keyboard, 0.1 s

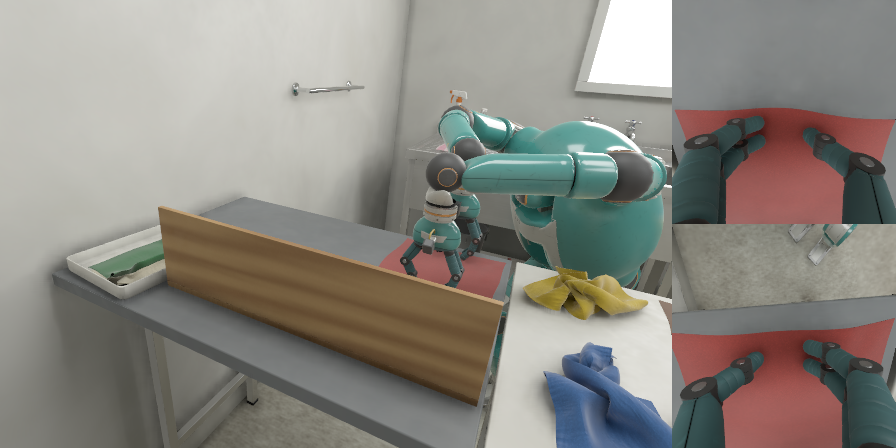R 308 408 857, 2 100 -1, 88 -2 -48, 43, tips 0 -31 145, 12 29 146, -12 29 147. L 211 408 684, 1 100 -1, -88 1 48, 41, tips 0 30 145, 12 -30 146, -12 -28 146. Base. Camera 425, 2 38 92, 100 -5 0

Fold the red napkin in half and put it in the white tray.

R> x39 thumb 0 8 -3 index 0 -6 -2 middle 0 -6 -2 L> x41 thumb 0 -7 -3 index 0 6 -2 middle 0 5 -2
